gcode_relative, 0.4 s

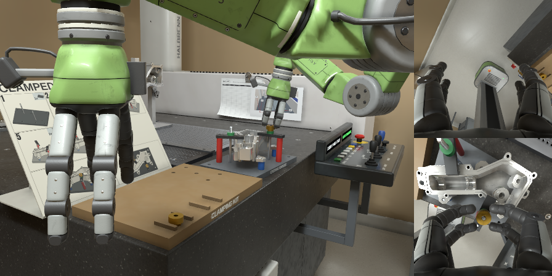R 447 -405 972, 18 5 -98, 28 -96 0, 21, tips 19 -18 131, 18 18 131, -18 18 130, -18 -19 131. L 415 396 1025, 0 0 -100, 49 -87 0, 126, tips 18 74 147, 18 -74 147, -18 -74 147, -18 74 147. Base. Camera 174 664 1157, 40 -89 -20, -91 -42 2

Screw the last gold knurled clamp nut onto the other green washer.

T1 G91 G1 X31.1 Y67.6 Z21.8 A-2.9 B0.7 C14.9 S20.2
T2 G91 G1 X0.1 Y0.0 Z0.0
